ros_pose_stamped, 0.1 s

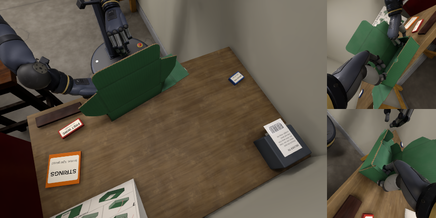R 608 -256 40, 27 1 -96, -4 100 0, 3, tips 15 39 124, 24 57 124, 6 58 123, -10 43 54, -23 42 51. L 491 -97 112, 46 10 -88, -85 35 -40, 15, tips 16 -33 123, 23 -62 124, 6 -63 124, -10 -41 65, -21 -39 59. Base. Camera 957 -207 631, -32 23 -92, 48 87 5
right_pose: {position: {x: 0.6082, y: -0.2563, z: 0.0402}, orientation: {x: -0.017, y: 0.991, z: 0.005, w: 0.134}}
right_gripper: {position: 0.0033}
right_thumb: {thumb_x: 0.0147, thumb_y: 0.0391, thumb_z: 0.1238}
right_index: {index_x: 0.0239, index_y: 0.0567, index_z: 0.1238}
right_middle: {middle_x: 0.0057, middle_y: 0.0581, middle_z: 0.1229}
right_ring: {ring_x: -0.0102, ring_y: 0.0433, ring_z: 0.0543}
right_little: {little_x: -0.0227, little_y: 0.0418, little_z: 0.0507}
left_pose: {position: {x: 0.4910, y: -0.0971, z: 0.1125}, orientation: {x: -0.563, y: 0.790, z: -0.094, w: 0.225}}
left_gripper: {position: 0.0146}
left_thumb: {thumb_x: 0.0155, thumb_y: -0.0327, thumb_z: 0.1229}
left_index: {index_x: 0.0233, index_y: -0.0619, index_z: 0.1244}
left_middle: {middle_x: 0.0062, middle_y: -0.0628, middle_z: 0.1238}
left_ring: {ring_x: -0.0097, ring_y: -0.0406, ring_z: 0.0654}
left_little: {little_x: -0.0211, little_y: -0.0392, little_z: 0.0590}
base: {forward: 0.0000, left: 0.0000, turn_left: 0.000}

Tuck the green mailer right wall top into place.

right_pose: {position: {x: 0.6049, y: -0.2568, z: 0.0268}, orientation: {x: -0.017, y: 0.992, z: 0.004, w: 0.122}}
right_gripper: {position: 0.0000}
right_thumb: {thumb_x: 0.0200, thumb_y: 0.0745, thumb_z: 0.1047}
right_index: {index_x: 0.0212, index_y: 0.0439, index_z: 0.1183}
right_middle: {middle_x: 0.0050, middle_y: 0.0468, middle_z: 0.1172}
right_ring: {ring_x: -0.0103, ring_y: 0.0426, ring_z: 0.0567}
right_little: {little_x: -0.0223, little_y: 0.0418, little_z: 0.0506}
left_pose: {position: {x: 0.4802, y: -0.1488, z: 0.0932}, orientation: {x: -0.534, y: 0.801, z: -0.161, w: 0.219}}
left_gripper: {position: 0.0023}
left_thumb: {thumb_x: 0.0160, thumb_y: -0.0365, thumb_z: 0.1223}
left_index: {index_x: 0.0228, index_y: -0.0602, index_z: 0.1244}
left_middle: {middle_x: 0.0062, middle_y: -0.0610, middle_z: 0.1238}
left_ring: {ring_x: -0.0098, ring_y: -0.0406, ring_z: 0.0643}
left_little: {little_x: -0.0215, little_y: -0.0392, little_z: 0.0577}
base: {forward: 0.0000, left: 0.0000, turn_left: -0.001}
